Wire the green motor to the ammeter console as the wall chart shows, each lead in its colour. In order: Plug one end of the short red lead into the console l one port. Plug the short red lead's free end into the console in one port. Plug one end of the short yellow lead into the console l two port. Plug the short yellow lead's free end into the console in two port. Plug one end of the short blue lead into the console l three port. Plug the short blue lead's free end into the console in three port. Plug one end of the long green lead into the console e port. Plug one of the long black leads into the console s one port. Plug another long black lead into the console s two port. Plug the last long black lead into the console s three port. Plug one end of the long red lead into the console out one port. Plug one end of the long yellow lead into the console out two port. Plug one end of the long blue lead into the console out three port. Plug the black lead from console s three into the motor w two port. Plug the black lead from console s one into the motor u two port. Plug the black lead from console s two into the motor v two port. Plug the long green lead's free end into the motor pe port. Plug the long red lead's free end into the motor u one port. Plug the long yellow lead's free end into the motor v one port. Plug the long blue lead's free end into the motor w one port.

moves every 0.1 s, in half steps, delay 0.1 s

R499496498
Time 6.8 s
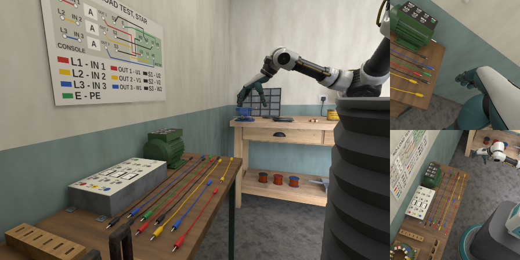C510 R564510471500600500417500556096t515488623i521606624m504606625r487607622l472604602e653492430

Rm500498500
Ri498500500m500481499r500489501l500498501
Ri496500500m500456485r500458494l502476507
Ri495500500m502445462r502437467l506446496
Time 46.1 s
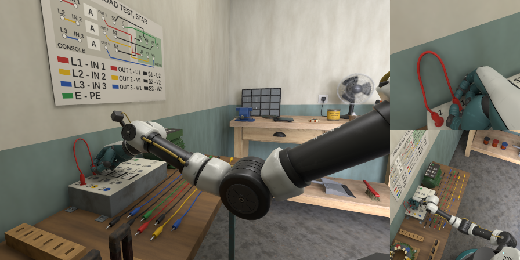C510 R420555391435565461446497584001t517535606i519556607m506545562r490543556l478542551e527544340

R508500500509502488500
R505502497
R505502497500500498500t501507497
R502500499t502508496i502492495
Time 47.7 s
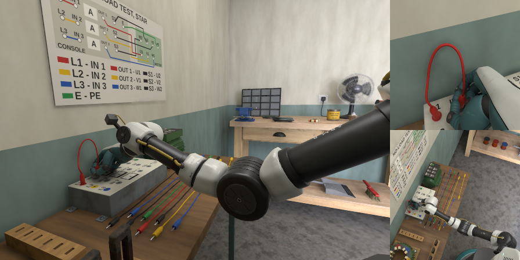C510 R421559391441572464446497584000t519539604i520554606m506545563r490543556l478542551e525543339

R502474499t499500500
R501470496
R501470494
R501476496t500499502i500496501m500498510r500498509l501497508
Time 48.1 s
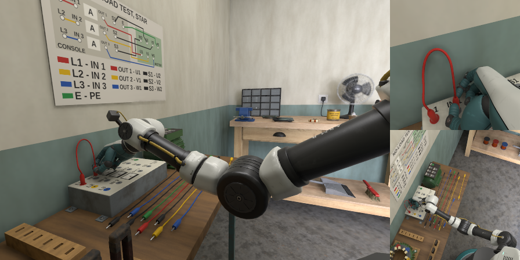C510 R421555392440572464446497584002t518535605i519561607m506545564r490543557l478542552e525543340

R501484496
R500490498t500499501i500496500
R500492498i500495500
Ri500495500
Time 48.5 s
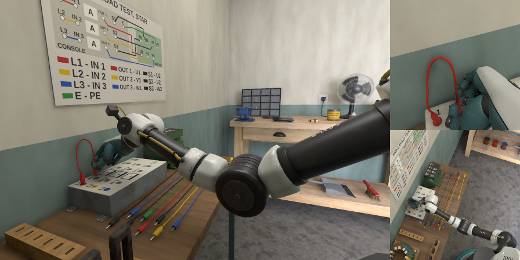C510 R421553391440572464446497584001t518534607i519557608m506543573r490541565l479539559e525542340

R503498497i501495500
R503500497i501495499
R503502497i501495498
R501506496t500506498i500495497
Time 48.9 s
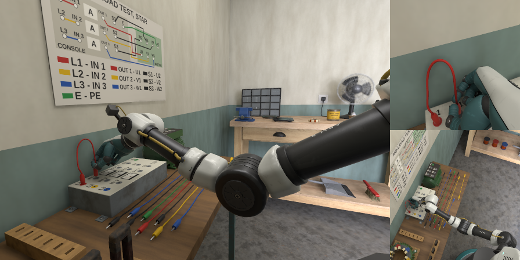C510 R421553391440572464446497584000t518534606i520551608m506543574r490541566l479539560e525542340

R503514497t501515493i502489492m500500498r500500497l500501498
R503522497t502519490i503486489m500500497l501500497
R501526496t502520488i504483487m500500497r500500497l501500497
R501534496t503520487i504483487m500500497r500500497l501501497
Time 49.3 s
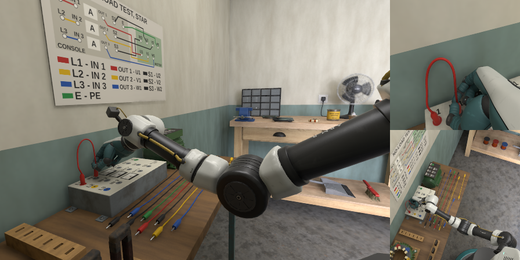C510 R421554391440571465446496584000t518538605i520549605m506543572r490541564l479539558e525543340

R502536500t503519488i504483487m500500497r500500497l500500497
R507524506t503521486i504482485m500500497r500500497l500500498
R511512505t504522485i505481483m500500497r500500497l500500498
R516508504t504523484m500500497
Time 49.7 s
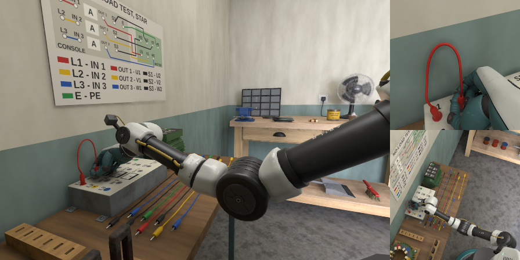C510 R420559390440572464446497584000t518539606i520547607m507543568r490541560l479539554e525544339

R514506503t504524483i505480481r500501498l500501499
R512506503m500501498l500501499
Rt504524482i505479480
Rt504525481r499501499l500501499
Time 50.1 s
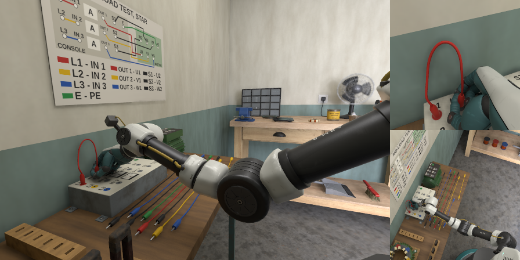C510 R420559390440572464446497584000t517540606i520548607m507544565r490541558l479540553e526544339

Ri506478479m500501499
Ri506478478r499501499
Rt505526480
Rt505526479i506477477r500501499
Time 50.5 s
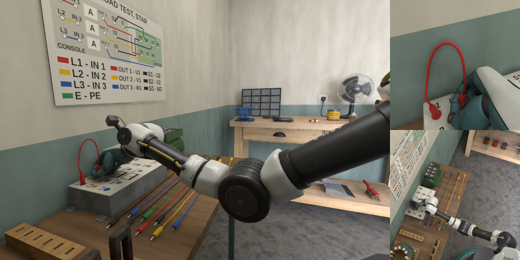C510 R421559390440572464446497584000t517540606i520548607m507545564r490542557l479541552e526544339

Rt505527479m500500499l500501499
hold
hold
R502500500t505526479
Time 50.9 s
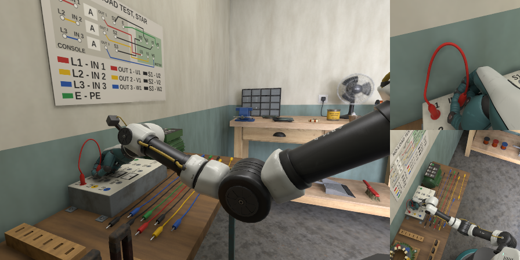C510 R421559391440572464446497584000t517540606i520548607m507545563r490543556l478542551e526544339

R496496499t503519486i504484485m500500502r500499502l500499501
R496494499t501504496i500501496m500499506r500496504l501498505
Rt500492500i498514500m500497509r500498508
R504492501t500490501i498515501m500499509r500499507l500499504
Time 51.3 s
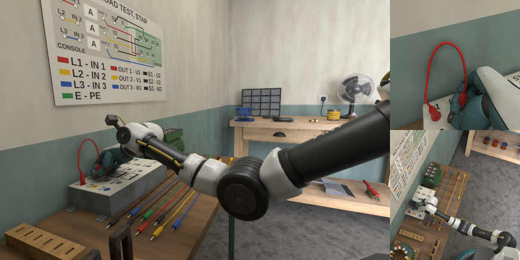C510 R420559391440572464446497584000t517540606i520549607m507545564r490541558l478541552e525543339

R510490502i498513501m499500508
R510488502i499507500m499501506r500500502l500500502
R508488500t500499500i500502500m500500502r500500502
R504490499i500499500r500500501l500500502
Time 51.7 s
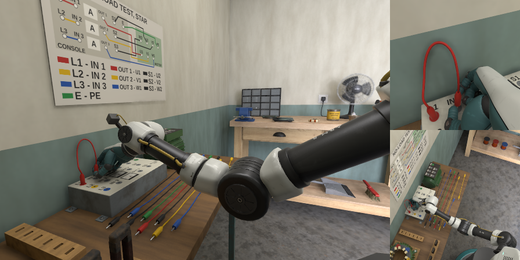C510 R422558392440572464446497584009t517530607i517565608m506544575r490540565l478540557e526544339

Rm500500499
hold
Rt500505500i500495500l501499501
Rt500504500
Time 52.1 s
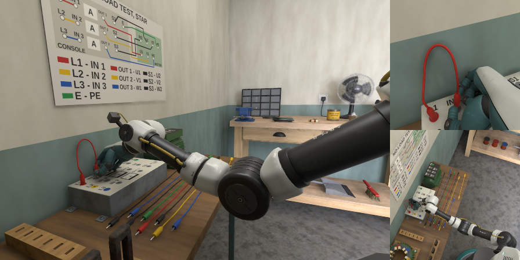C510 R422557392440572464446497584008t517530606i518564608m506543575r490540566l478540559e526544339

Ri501495500
Rt500502500i501495500
Ri501495500
Rt500498499i500499499
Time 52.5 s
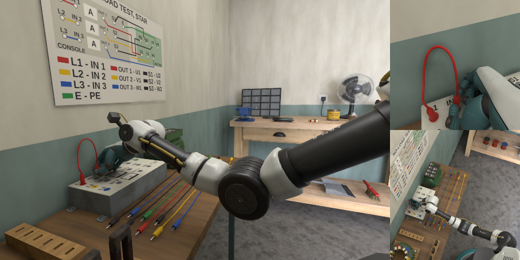C510 R422557392440572464446497584001t517534607i519558608m506543574r490540566l479539559e526544339

Rt501508494i501491494m500500498r500500498l500500499
Rt503519488i504483487m500500497r500500497l500500497
Rt504526483i505478483m500500497l501500497
Rt503521487i504481486m500500497r500500497
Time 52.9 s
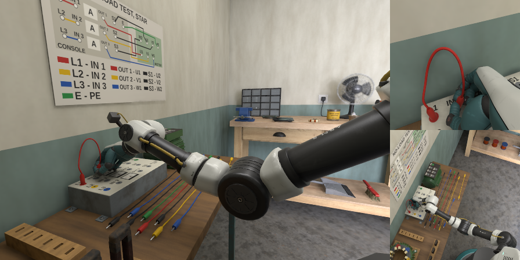C510 R422557392440572464446497584000t518538604i519554605m506543572r490540564l479539557e526544339

Rt502516491i503485492m500500497r500500497l501501498
Rt502515491i503486492m500500497l501500498
Rt502517489i503485490m500500497r500500497l500500498
Rt502519488i504483489m500500497l500500498
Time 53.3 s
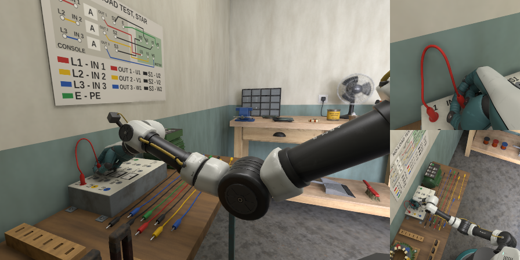C510 R422557392440572464446497584000t519540605i520550606m506544567r490540561l479540555e526544339

R501498496i504483488m500500497r500501497l500500498
R501506496t502519487m500501498l500501498
R503512497t502518488i504485489m500501498r500501498l500501498
R503514497t502520486i504482487r500501498
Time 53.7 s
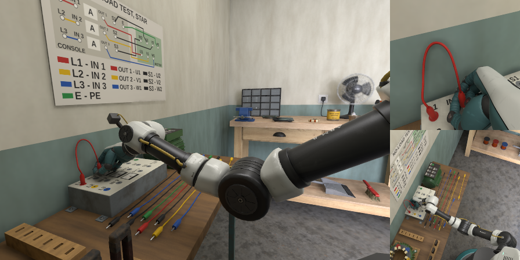C510 R422559392440572464446497584000t518541606i519550607m506544563r490541558l479540552e526544339

Rt502518487i503485488m500500501r500501500l500501500
R500498498t501508494i502495495m500498503r500500503l501499502
R500492498t499496500i499507499m500498507r499501506l500499505
R500486498t499491502i497512501m500498508r500499507l500499507
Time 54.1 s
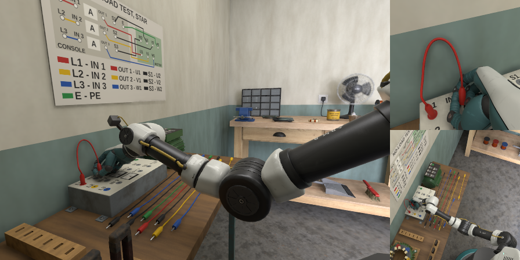C510 R422559392441572465446497584000t518541605i523550606m506544565r491541559l479540552e526544339

R500480498i495511502m500500507l500499507
R499474496t500494500m500501505r500500502
R499472496t500498499i498502499m500502505r500500502l500500502
R499472496m500501504
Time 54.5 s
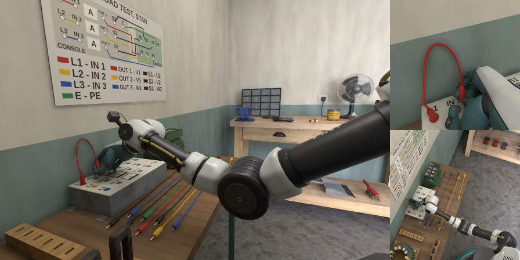C510 R422556391440572464446497584006t518532606i518564609m506543572r490541565l479539560e526543340

R499474496t500505500i500494499m500501502
R501480496
Rt500504500i501493498l500500499
R500494498t500501500i501492498
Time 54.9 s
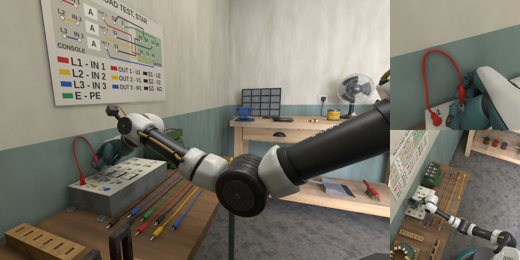C510 R421553391440572464446497584001t518536606i518561610m507544573r490540566l479539560e525542340

Ri501493498
R500498498t500495500i501493498
R503500497t500500499i501495497m500500501
R503502497t501510494i502488492m500500499r500500498l500500498
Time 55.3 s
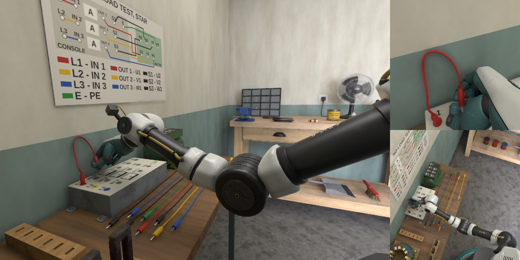C510 R421553391440572464446497584000t518535606i519554609m507544573r490540566l479539559e525542340

R503504497t503521488i505481485m500500497r500500497
R501512496t504525482i505477479m500500497l501500497
R501518496t504522484i504480482m500500497r500500497
R501518496t504524483i505478481m500500497r500500497l501501498
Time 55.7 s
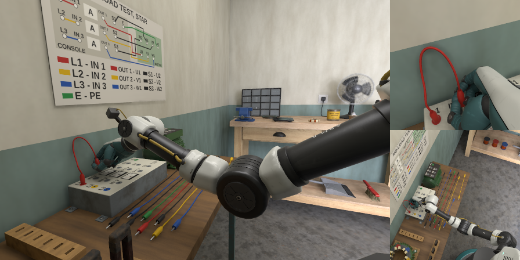C510 R421555391440572464446497584000t517540604i520550606m507544569r490540563l479539557e525543340

R501514496m500500497l500500498
R500514498t505525481i506477479m500500497r500500497l500500498
R502512500m500500497l500500498
R504510499t505522485i505481484m500501498r500500497l500501498
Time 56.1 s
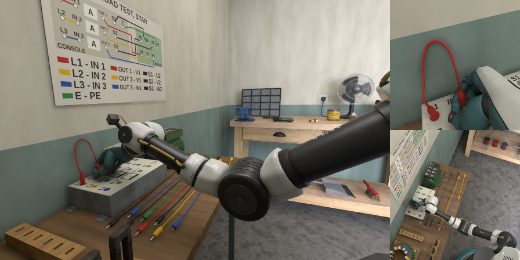C510 R421559391440572464446497584000t517541605i520550607m507544565r491540560l479540554e526544339

R507506498t504519487i504483486r499501498l500501498
R505506495
Rm500500501r499502499
Rt505521484i505481483
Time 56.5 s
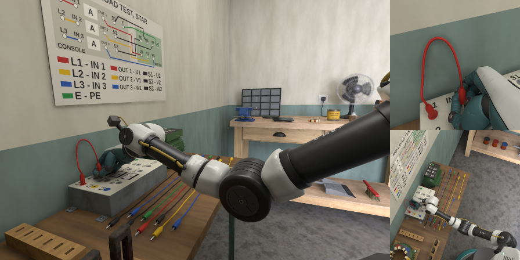C510 R422560391440572465446496584000t517541606i519550608m507545564r490541558l479541552e526544339

Rt505522483i505480482l500501500
Rt505523483
hold
Rt505522484i505480483
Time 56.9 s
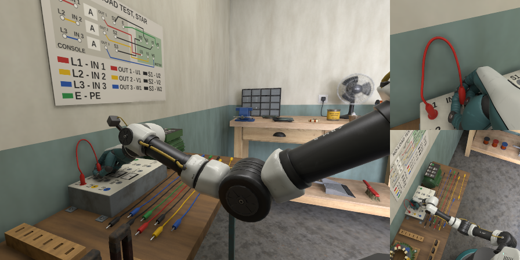C510 R422560391441572465446496584000t517541606i519550608m507545564r490542557l479542552e526544339

R500498498t503515489i503487488m500500502r500500502l500499501
R500494500t501501497i500502496m500499505l500498505
R500492502t500490501i498513500m499499508r500500505l500499504
R499490504t500488502i498513501m499499507r500499504l500499506
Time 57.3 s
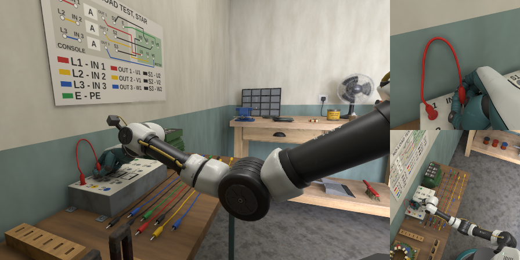C510 R422559392441572465446497584000t517542604i519552606m507544567r490542559l479540554e526544339

R500490506i498511501m499500507l500499505
R502488507i499506499m500500505r500500502l500499505
R504486507m500501505r500500502l500500502
R505484505i500500498r500500502
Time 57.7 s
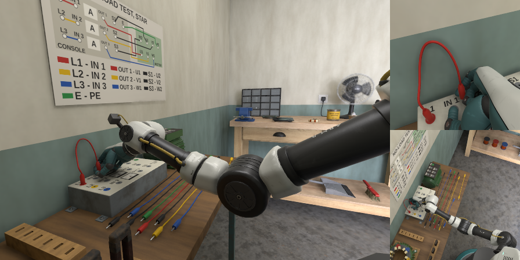C510 R422558393441572464446497584010t517530607i517567608m506543574r490541563l478539560e526543340

R505486503i500500499m500500501
R506488501i500499500m500500499r500499501l501500499
R506490500i500498500m500500498r500499501
R506490500i500498500
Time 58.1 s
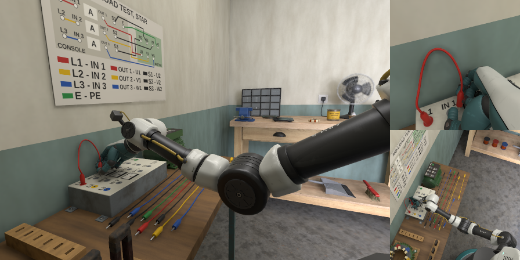C510 R422556395440572464446497584010t517529607i517566607m506543575r490541565l479539560e526542341

Ri500498500r500500501
hold
hold
hold
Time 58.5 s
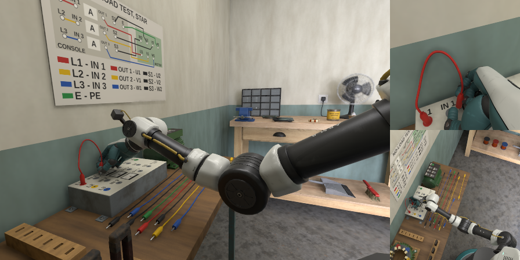C510 R423556395440572464446497584009t517530607i518565608m506544574r490540566l479539560e526542342

R502496500
R503494503
R505494505
R507492506
R507494504
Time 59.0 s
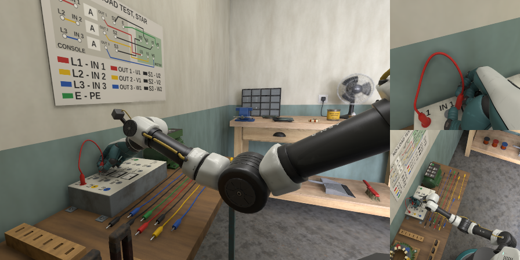C510 R423556396440572464446497584009t517530607i518565608m506544574r490540566l479539560e527542342

R508492502
hold
hold
hold
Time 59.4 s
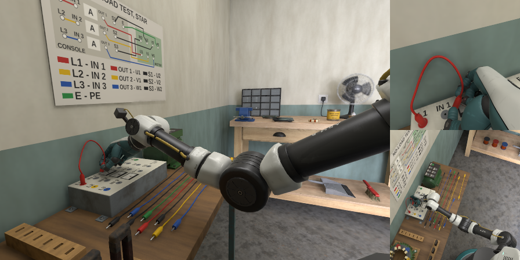C510 R424555397440572464446497584009t517530607i518565608m506544574r490540566l479539560e527542343

R501498496500508500500
R499500496500518502500
R499502496500526502500
R500502498498532501500
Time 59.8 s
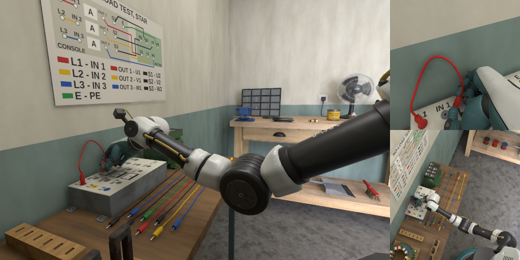C510 R424555397438572467451497587009t517530607i518565608m506544574r490540566l479539560e527543342

R500502498498534501500
R503502497498534501500
R503502495498532501500
R503502495500532502500
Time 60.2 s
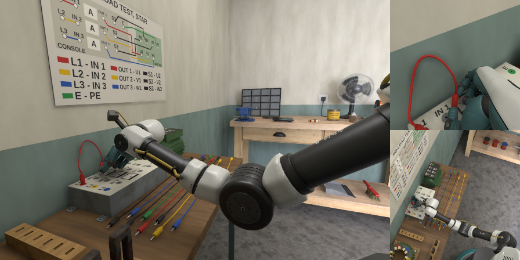C510 R424556398432570481472498596009t517530607i518565608m506544574r490540566l479539560e526546335

R503500495500530502500
R501500494498526501500
R501496496500516502500
R501496496500506500500
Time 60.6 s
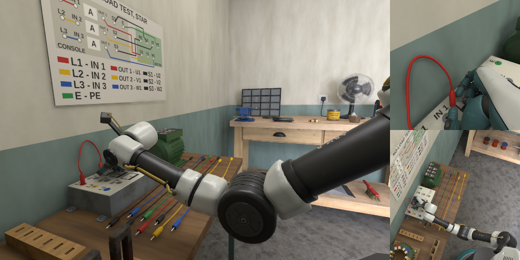C510 R424557397428569495493500600009t517530607i518565608m506544574r490540566l479539560e524548330

hold
hold
hold
R498496500
R495496503
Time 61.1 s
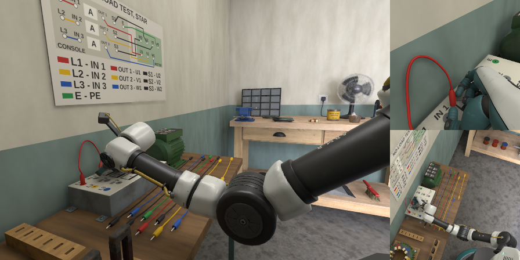C510 R424557397428569497496500600009t517530607i518565608m506544574r490540566l479539560e524548329

R495494503
R496492499t501504500i501495500
R498492493
R498488491i500495500
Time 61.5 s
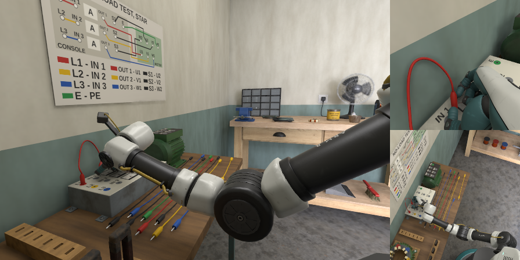C510 R423557398428570497496500600006t517531607i518562608m506544574r490540566l479539560e523546330

R500486492t500502500i500495500
R502488492t500502499i501495500
R502490492t500502500i501495500
R502490492t500503500i501495500
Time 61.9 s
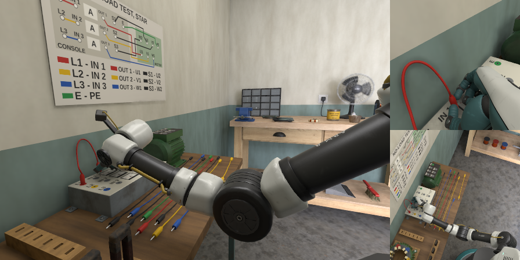C510 R423556397428569497496500600001t518534607i518558608m506544574r490540566l479539560e522546329

Rt500500499i500498499
Rt501504496i501496496m500500498r500500498l500500498
Rt501507495i501493494m500500497r500500497
Rt501508495m500500497l501500497
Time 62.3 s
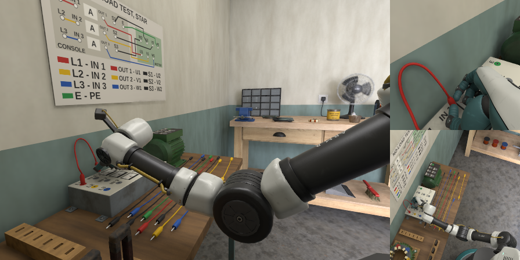C510 R423555396428570497496500600001t518534606i519555608m506544574r490540566l479539559e522546329

R501496496t501509496i502491495m500500497r500500497
Rt501509496m500500497r500500497l501500497
Rt500506498i501494498m500500497r500500497
R500496498t499501503i498500503m500500505r500500504l499500504
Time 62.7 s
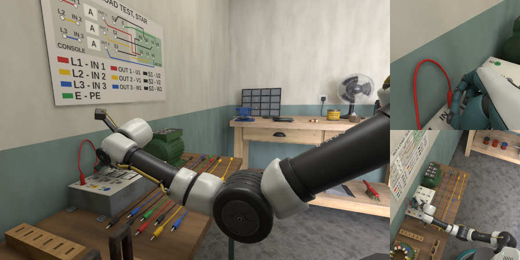C510 R423555396428570497496500600000t518539604i521551605m506544570r490540562l479539556e522546329

hold
Rt499503502i498501502l500500504
R502496499498504500500t500489500i498515500
R502496500492508498500t500486501i498516500
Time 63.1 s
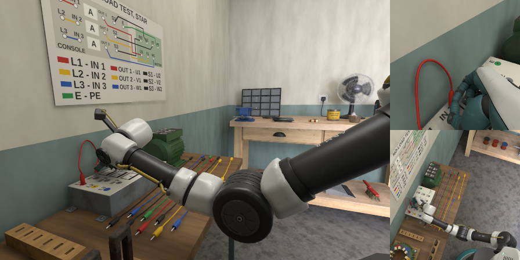C510 R423555396428570497496500600000t517539607i519552608m506543574r490540566l478539560e522546329

R502498500485514494500
R503498503479518493500t500495500i499505500
R505500505473522491500t500499499
R504500507471524491500
